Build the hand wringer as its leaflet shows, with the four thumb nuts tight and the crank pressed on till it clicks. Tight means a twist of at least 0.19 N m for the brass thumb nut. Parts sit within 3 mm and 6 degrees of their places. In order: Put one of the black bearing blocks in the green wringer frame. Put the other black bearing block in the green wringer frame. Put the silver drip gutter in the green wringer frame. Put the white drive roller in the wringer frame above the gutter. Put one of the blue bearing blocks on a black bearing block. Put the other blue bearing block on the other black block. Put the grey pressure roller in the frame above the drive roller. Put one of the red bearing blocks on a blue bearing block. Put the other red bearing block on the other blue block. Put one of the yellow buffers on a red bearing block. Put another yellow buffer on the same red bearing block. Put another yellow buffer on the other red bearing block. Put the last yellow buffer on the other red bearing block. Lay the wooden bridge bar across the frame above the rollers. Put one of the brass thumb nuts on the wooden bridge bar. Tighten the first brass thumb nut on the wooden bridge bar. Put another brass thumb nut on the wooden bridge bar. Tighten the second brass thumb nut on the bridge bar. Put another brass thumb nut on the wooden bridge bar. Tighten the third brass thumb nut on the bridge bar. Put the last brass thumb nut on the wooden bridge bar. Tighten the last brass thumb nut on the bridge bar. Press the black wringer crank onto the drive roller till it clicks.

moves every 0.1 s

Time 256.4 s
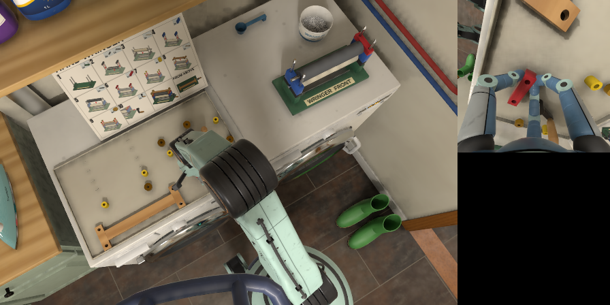C573 R478775320500600500450500586010t500475646i505505644m495505644e508639283

R510475509500494500500
R519470518500488500500m526483477
R527471527500482500500
R531474532500478500500
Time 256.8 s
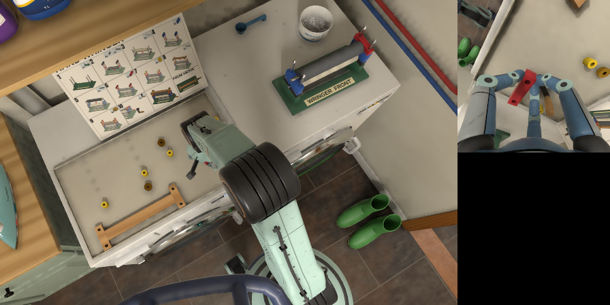C573 R487762329499600500433500574010t500475646i505505644m495505644e516634280

R532476532500478499500
R533476532500478499500
R532476532500478499500
R532476533500478499500
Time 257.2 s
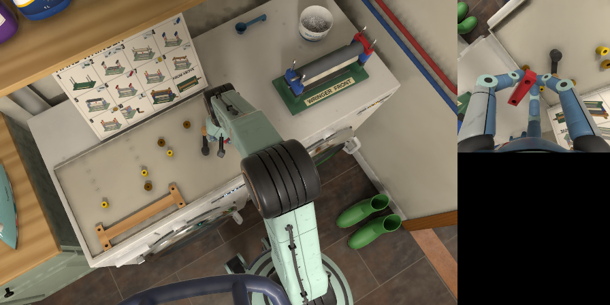C573 R502751343500600500412500548010t500475646i505505644m495505644e524632281

R533476533501478500500
R532477532501478500500
R532476532500478499500
R532476532500478499500
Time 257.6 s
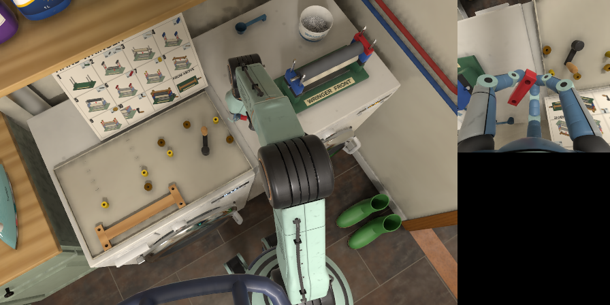C573 R514742356500600500402500521010t500475646i505505644m495505644e530633284

R533476532501478499500
R533476532501478499500
R532476532500478499500
R531477532500479500500
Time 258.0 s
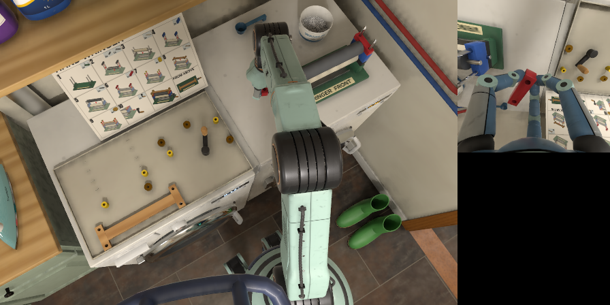C573 R530730372500600500401500483010t500475646i505505644m495505644e535635290

R531478531500479500500
R528480528501481499500
R525484524501484499500
R518491518500489500500
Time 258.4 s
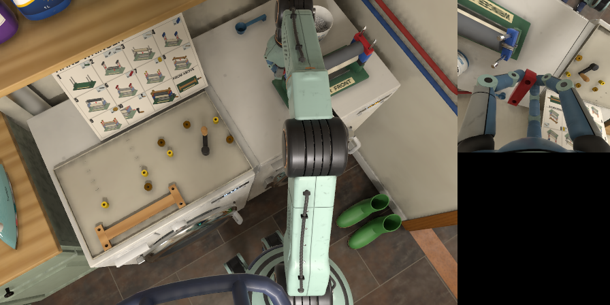C573 R541723382501600500408500460010t500475646i505505644m495505644e540641297

R513496514500492500500
R507499507
R502500502
hold
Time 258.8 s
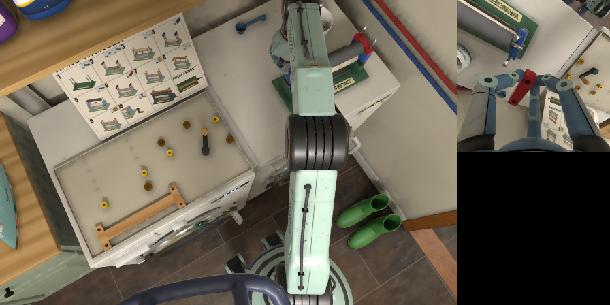C573 R544722386500600500411500454010t500475646i505505644m495505644e542644300

hold
hold
R508502498501500500500
R516503496502499500500
R520504495
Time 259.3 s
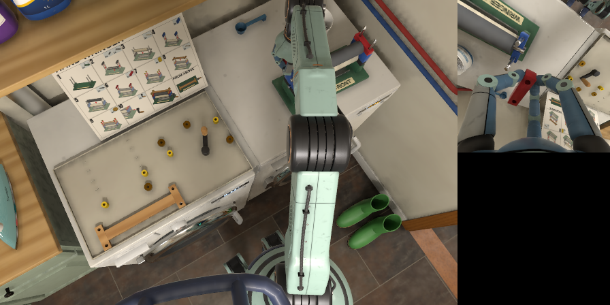C573 R548723385500600501412501453010t500475646i505505644m495505644e543642299

R521504495501499499500
R519505496501499499500
R517504496
R515503496501500500500
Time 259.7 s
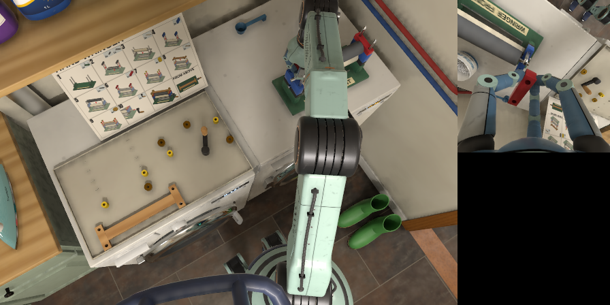C573 R556725383501600502412502452010t500475646i505505644m495505644e546641297

R512503497
R507504498501499499500
R504504500
R502504500
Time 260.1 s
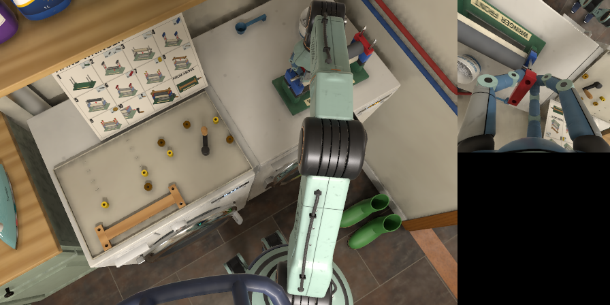C573 R559726382501600504413503452010t500475646i505505644m495505644e547640297

R501504500
R500504500
R500505500
R500508500
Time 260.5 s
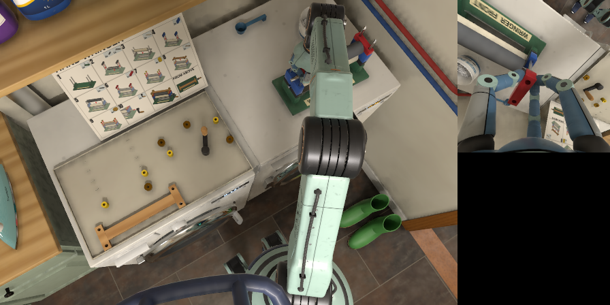C573 R560728382502600504412503452010t500475646i505505644m495505644e547641297

R500509500
R500509500
R500509500
R500506500
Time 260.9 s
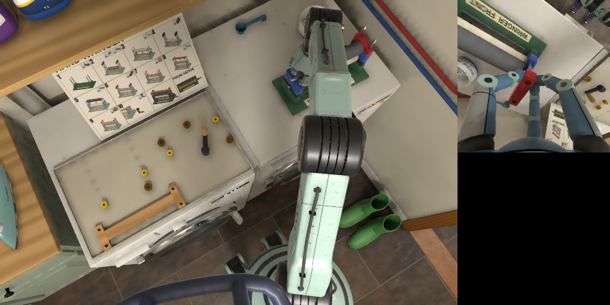C573 R560732382502600504412503452010t500475646i505505644m495505644e548642298

hold
hold
hold
R500511500
R500522500
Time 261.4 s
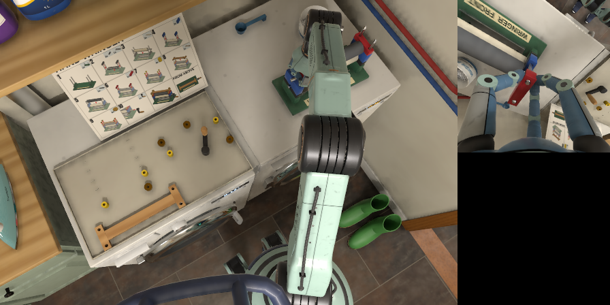C573 R560735382502600504412503452010t500475646i505505644m495505644e548642299

R500524500
R500520500
R500516500
R500511500
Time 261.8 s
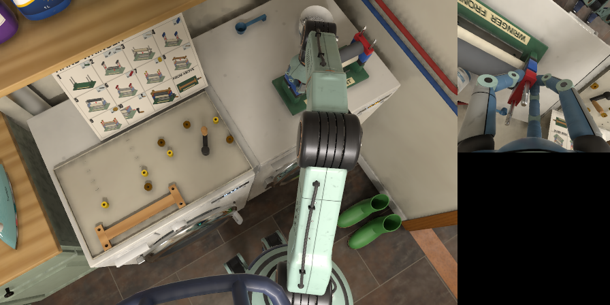C573 R560744382502600504412503452010t500475646i505505644m495505644e548645301

R500506500
hold
hold
Rt500506497i490492493m509493494
